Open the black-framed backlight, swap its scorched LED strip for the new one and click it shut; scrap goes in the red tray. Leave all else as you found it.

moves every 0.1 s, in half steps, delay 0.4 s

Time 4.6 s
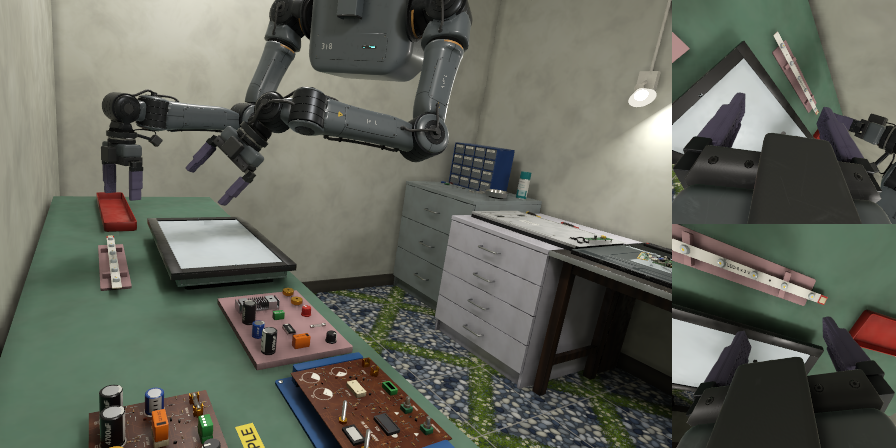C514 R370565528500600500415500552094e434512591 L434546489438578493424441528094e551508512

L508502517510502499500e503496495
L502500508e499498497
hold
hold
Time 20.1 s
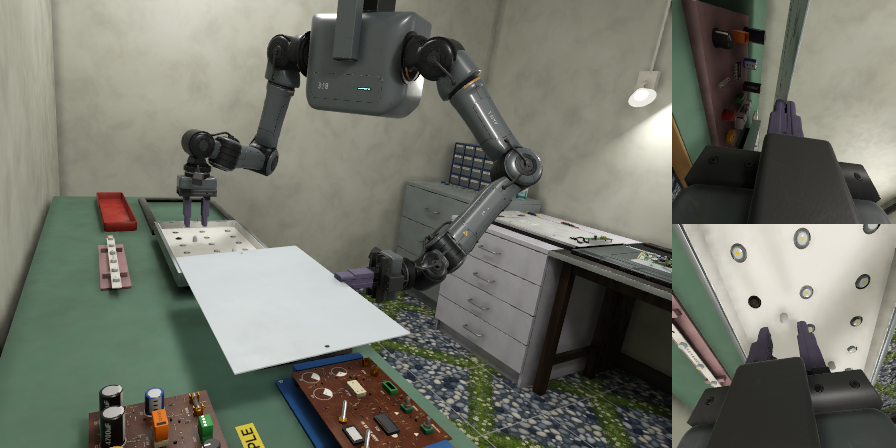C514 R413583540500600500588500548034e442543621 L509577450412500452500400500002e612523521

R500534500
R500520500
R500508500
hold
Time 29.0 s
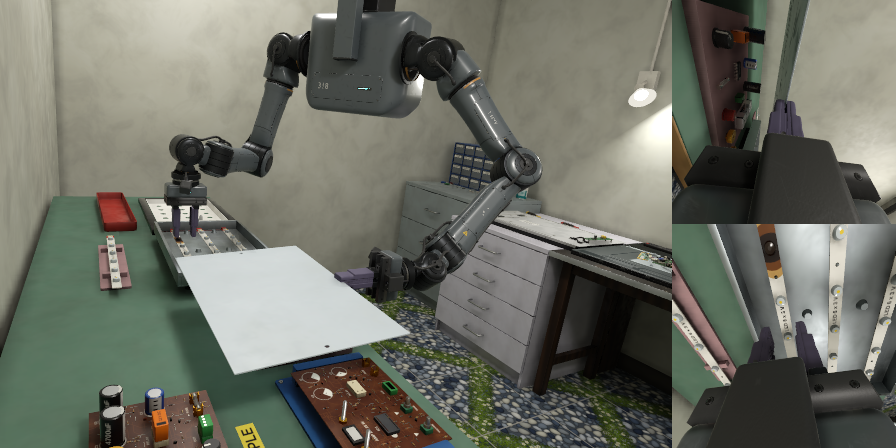C514 R412586523500600500588500548030e439542603 L509577450412500452500400500002e612523521

R501540498
R501528498
R500514500
R500504500500500500500
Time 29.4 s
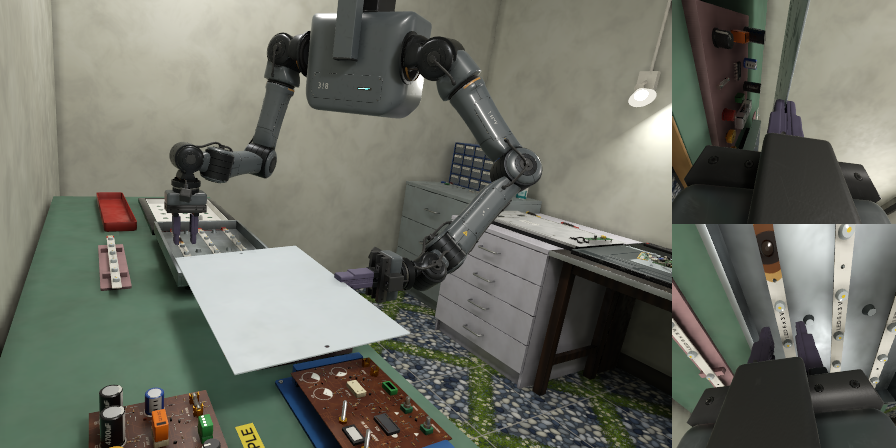C514 R412592523500600500588500548030e443543603 L509577450412500452500400500002e612523521

hold
hold
R500500500500500500470
hold
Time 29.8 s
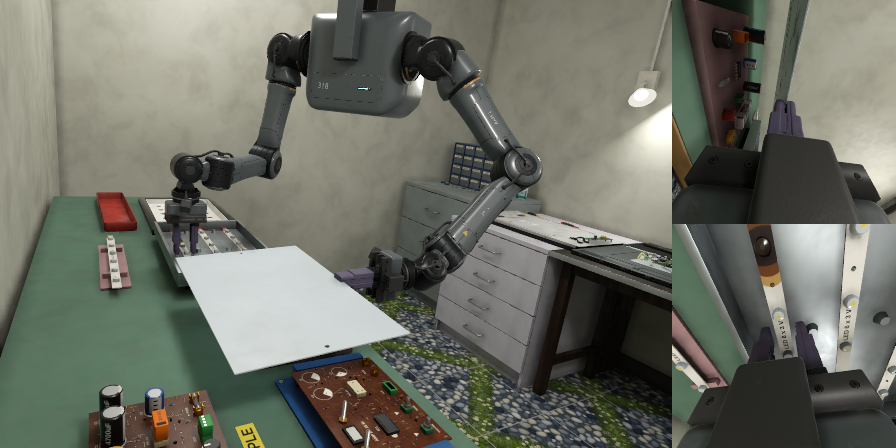C514 R412597523500600500588500548030e447543601 L509577450412500452500400500002e612522521

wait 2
R500500500
hold
R500500500501500498500
R500498500503500495500
R500496500504500493500
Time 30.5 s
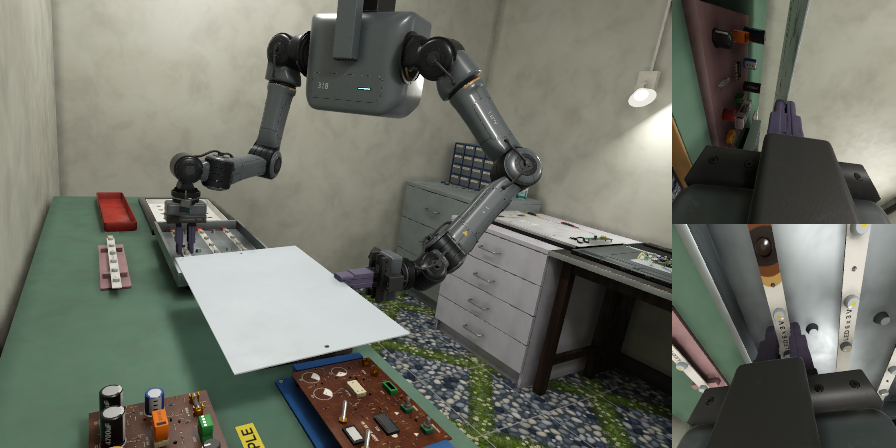C514 R412597523500600500588500548017e447543601 L509577450412500452500400500002e612523521

R500496500504500490500
R502498501504500490500
R502498501505500492500
R502500501506500490500
R502500501505500492500
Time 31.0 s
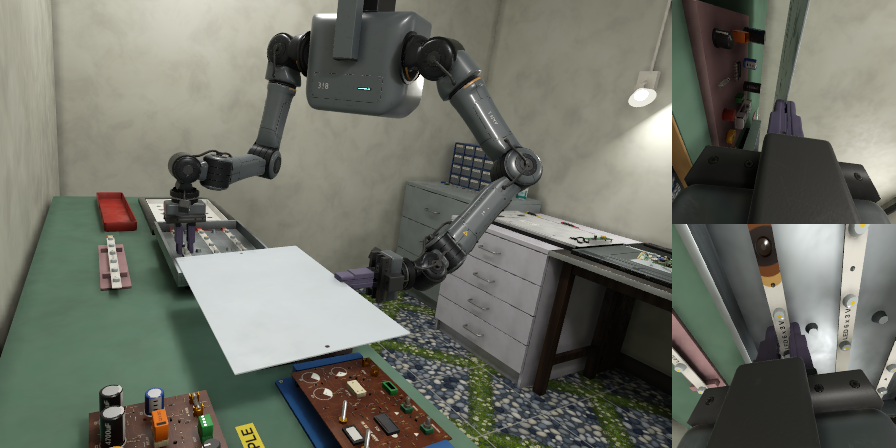C514 R412596523503600501588497548017e446543600 L509577450412500452500400500002e612522521

R502500501504500493500
hold
hold
R500492500499500502500
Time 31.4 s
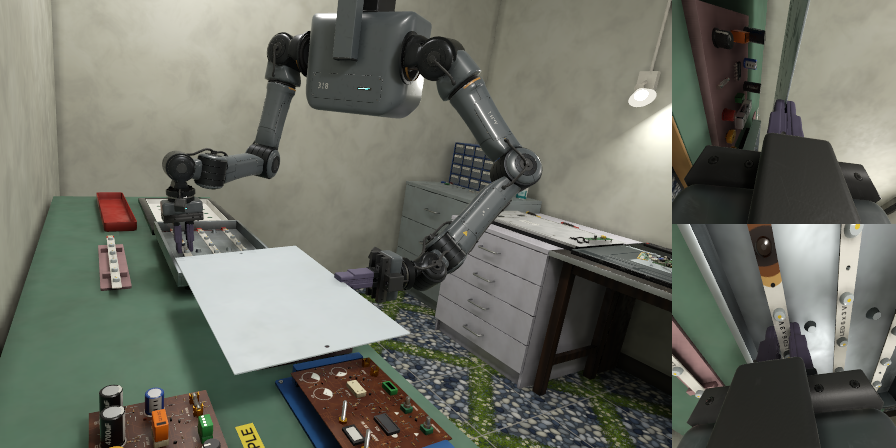C514 R412596523509600504587490548017e446542598 L509577450412500452500400500002e612523521

R500480500498500503500
R497462498494500510500
R494450501493500515500
R482456517494500513500
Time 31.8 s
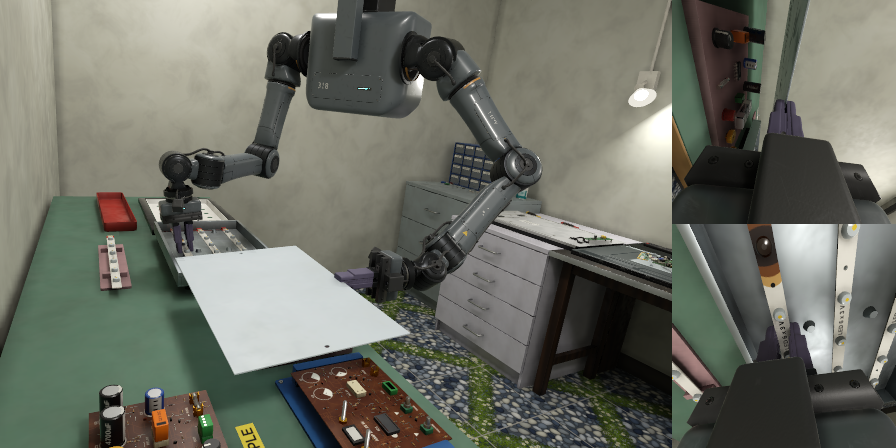C514 R412596523511599506587488547016e445542597 L509577450412500452500400500002e612523521

R467472534496500507500
R449488551498500503500
R435498566
R430502574
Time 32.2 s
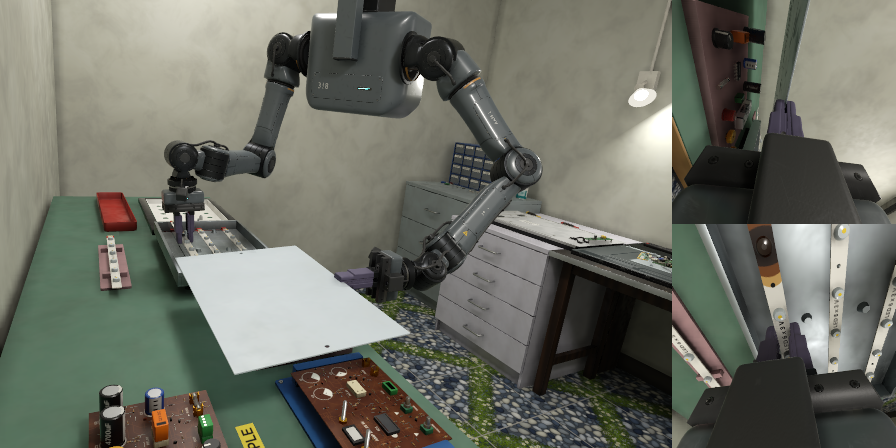C514 R412588523504600502588496548016e441542602 L509577450412500452500400500002e612522521

R427504575
R427504575500498500500
R426502577
R426502577
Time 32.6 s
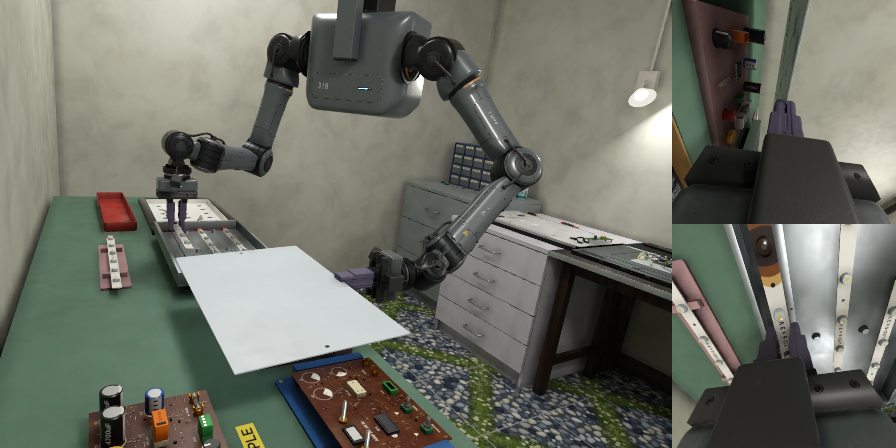C514 R401585534500600500588500548016e438542610 L509577450412500452500400500002e612522521

R429504576
R429502576
R427502575
R426502574
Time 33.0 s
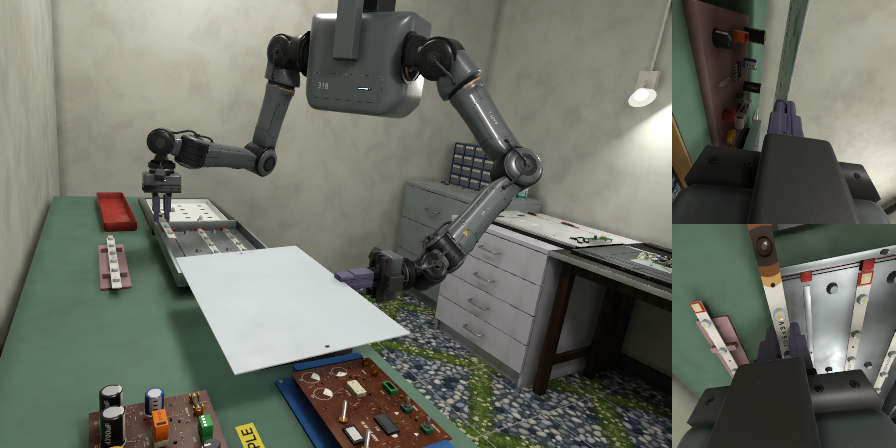C514 R385585551501600499587500549016e440543616 L509577450412500452500400500002e612522521

R427502575
R427502575502498501500
R427502575
R427502575
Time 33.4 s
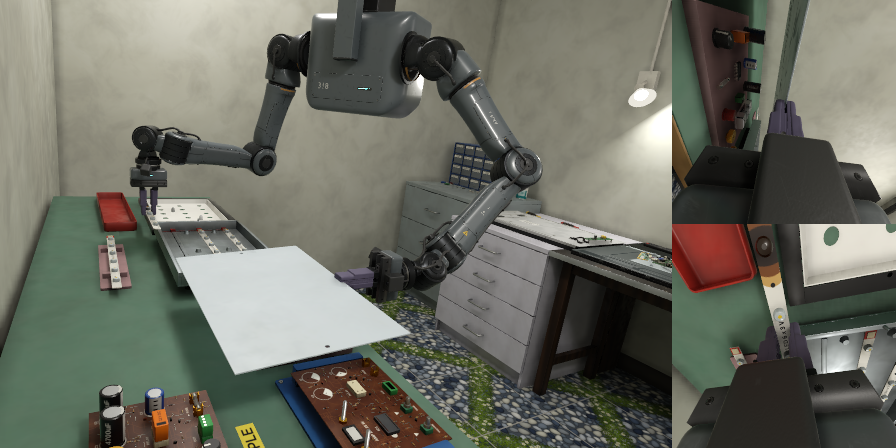C514 R368586568501600500587499549016e439543617 L509577450412500452500400500002e612522521

R426502577
R426502577
R427502575
R427502575
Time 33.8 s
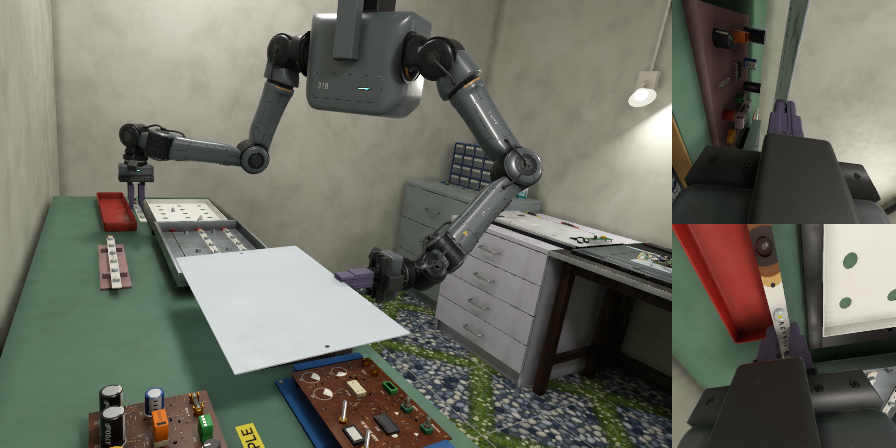C514 R352587585501600500587499549016e433541615 L509577450412500452500400500002e612522521

R430504574
R437516567
R450532554
R473548528499498502500
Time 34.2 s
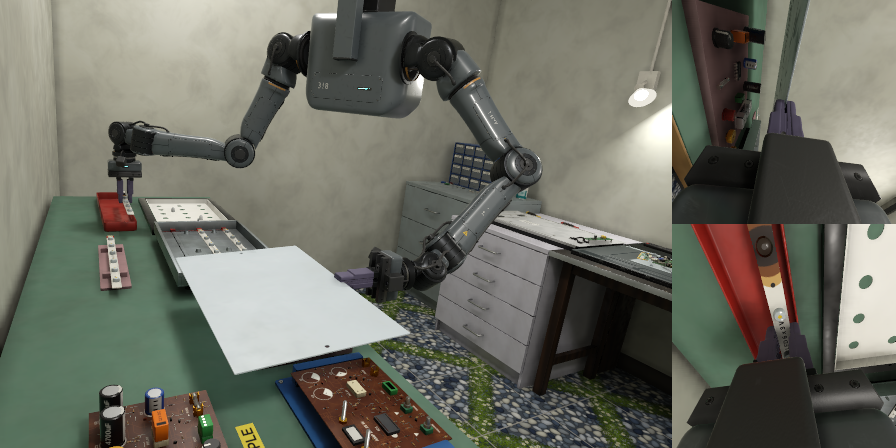C514 R336587602501600500587499549016e423537613 L509577450412500452500400500002e612522521

R490556508
R500546500502500501500
R501528498
R498512499
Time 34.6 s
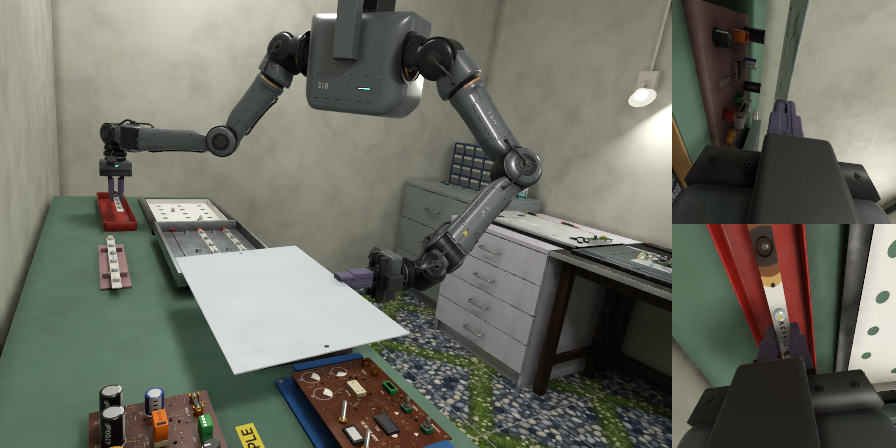C514 R322591617501600500587499549016e410530612 L509577451412500452500400500002e612522521

R501504498
hold
hold
R500500500500500500516
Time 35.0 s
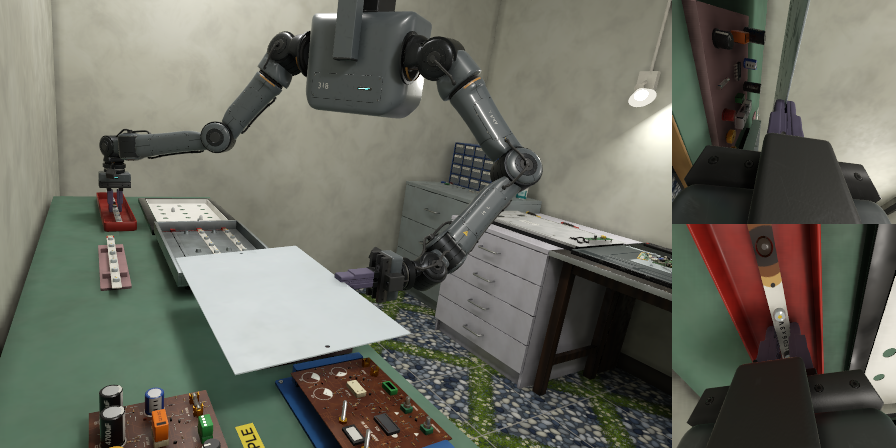C514 R321601618500600500587500550016e408528611 L509577450412500452500400500002e612522521

hold
hold
hold
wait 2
R498498499
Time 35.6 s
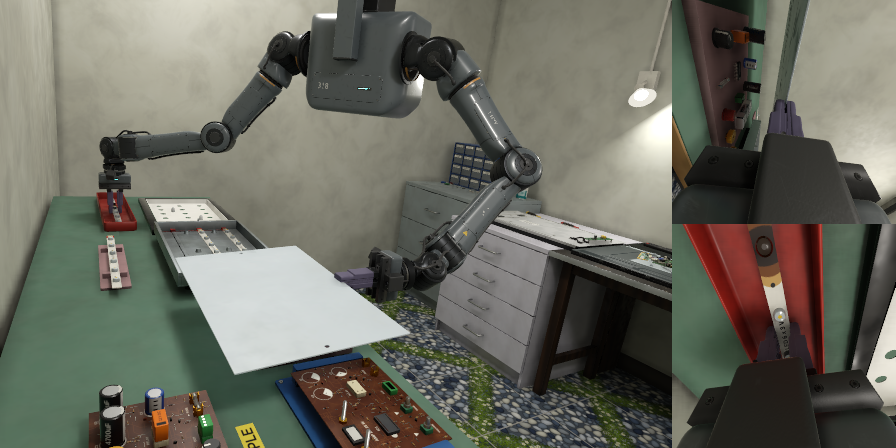C514 R321602618500600500587500550016e408528611 L509577450412500452500400500002e612523521

R500488500
R500474500
R502452497
R505438489
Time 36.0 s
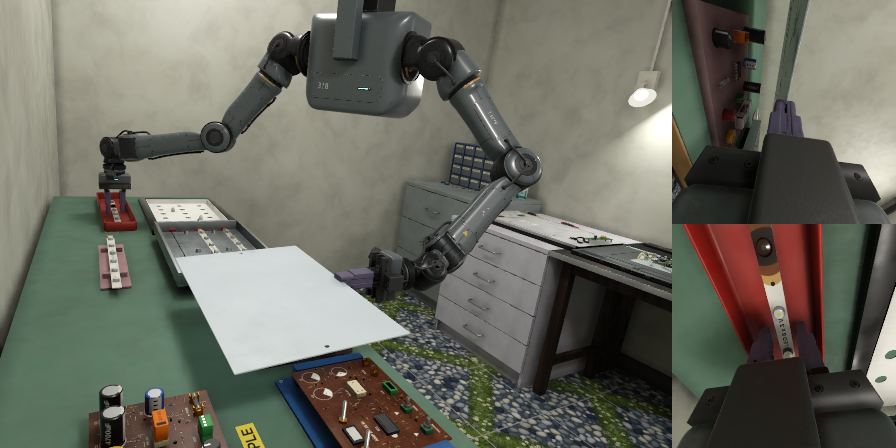C514 R321602618500600500587500550032e408528611 L509577450412500452500400500002e612523521

R515450465
R529474438
R540492417
R544498407
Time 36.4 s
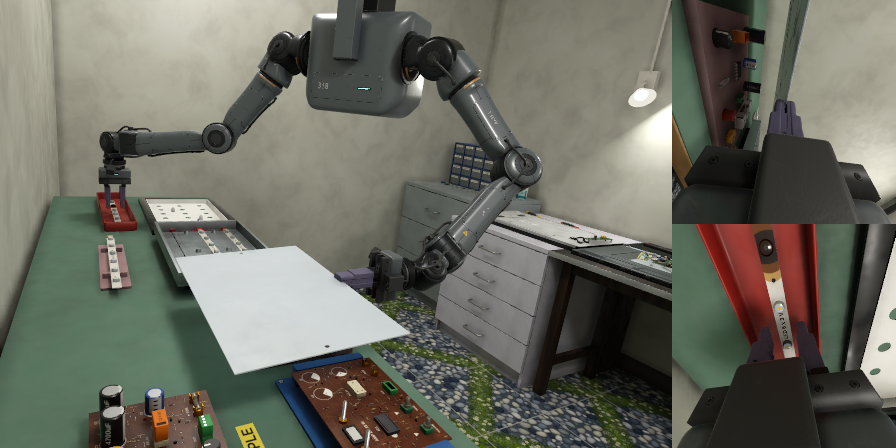C514 R321595617500600500587500550032e409529612 L509577450412500452500400500002e612523521

R543500404
R545502405500502500500
R544502407
R544502407
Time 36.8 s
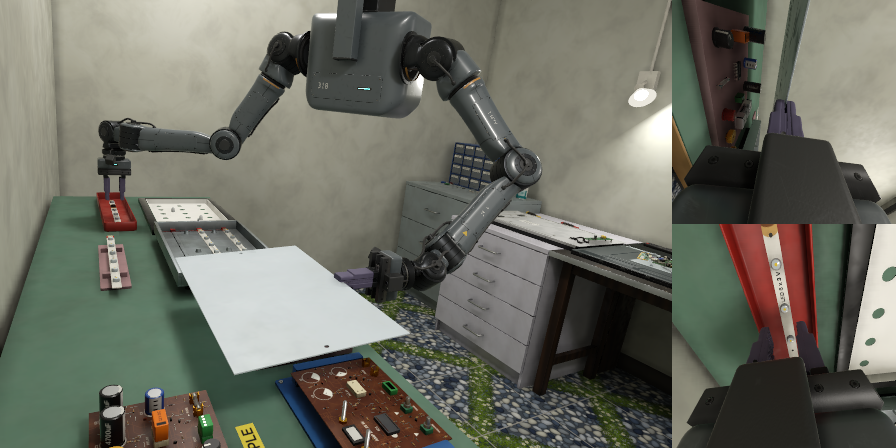C514 R327588605500600500587500550032e415533611 L509577450412500452500400500002e612523521

R543500404498500499500
R543500404
R543500404
R545502405
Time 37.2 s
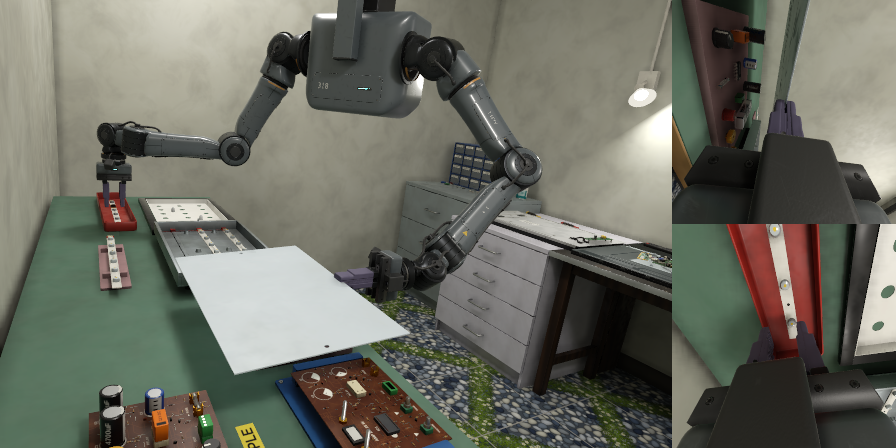C514 R337588584500600500587500549032e421536607 L509577450412500452500400500002e612523521

R545502405500502500500
R543500404
R542500406
R544500407
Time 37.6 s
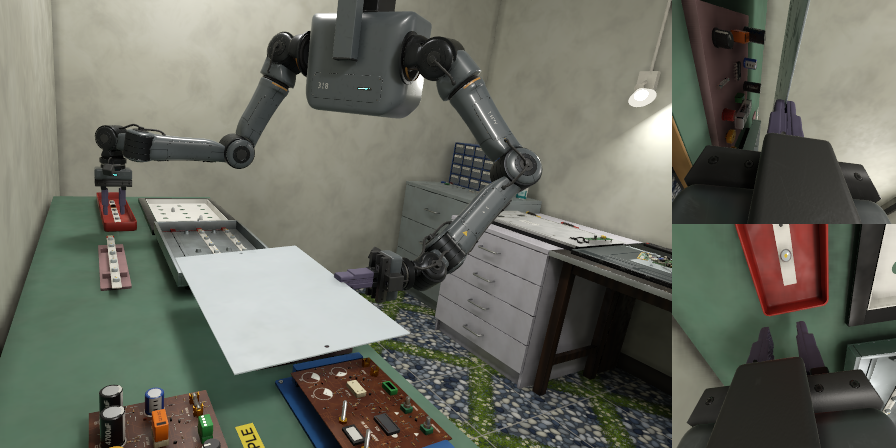C514 R347588563500600500587500549032e425537601 L509577450412500452500400500002e612523521

R545500405
R545500405
R545500405
R544500407498502499500
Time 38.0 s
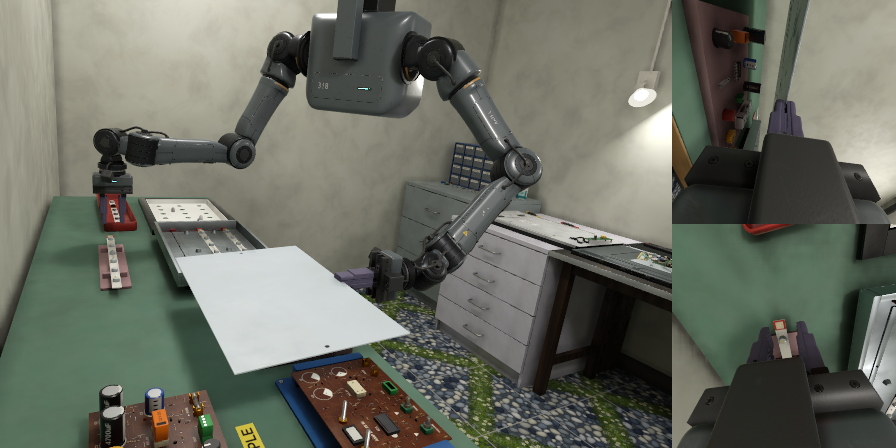C514 R357588542500600500588500548032e426536593 L509577450412500452500400500002e612523521

R540500414
R536500423
R525500445
R516500467
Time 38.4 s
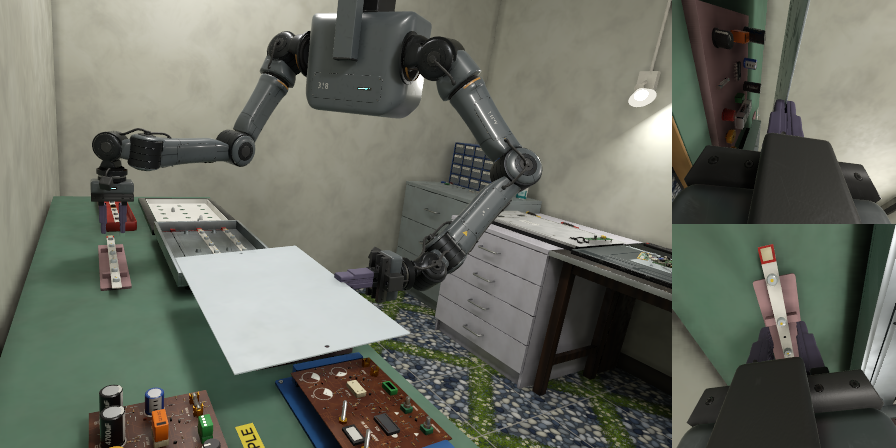C514 R367589521500600500588500548032e428532581 L509577450412500452500400500002e612523521

R506500487
hold
hold
R500512500
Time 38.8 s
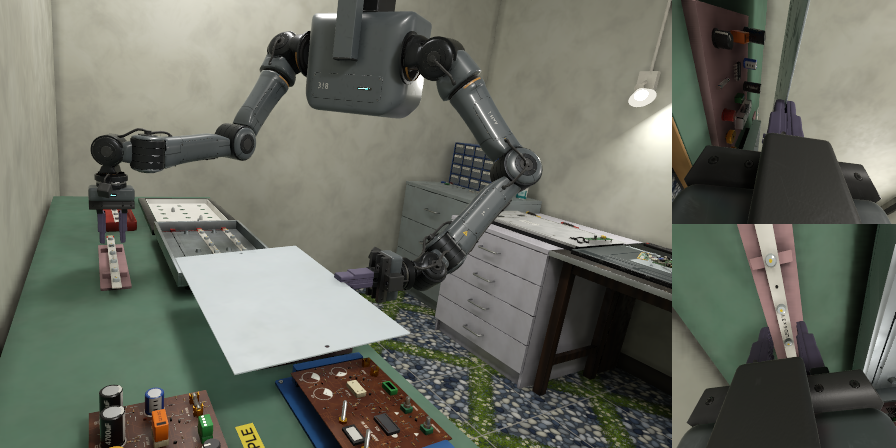C514 R375589504500600500588500547032e430527570 L509577450412500452500400500002e612523521

R500524500
R500534500
R500538500
R500532500
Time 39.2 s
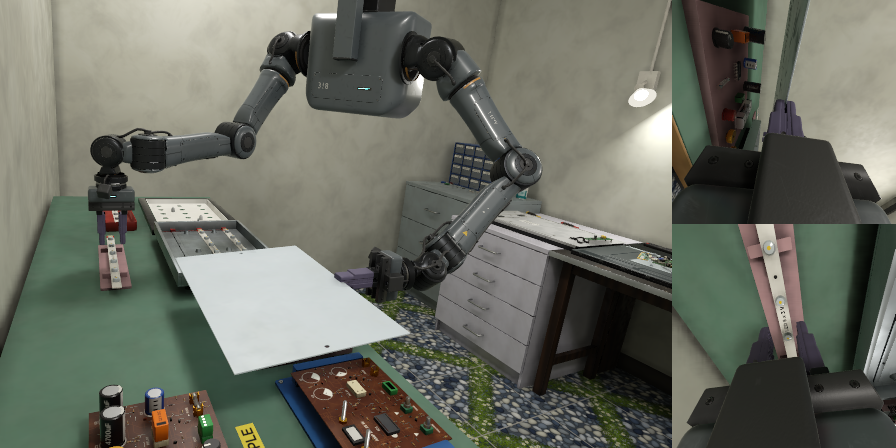C514 R375589503500600500588500548032e430526568 L509577450412500452500400500002e612523521

R500524500
hold
hold
R500500500
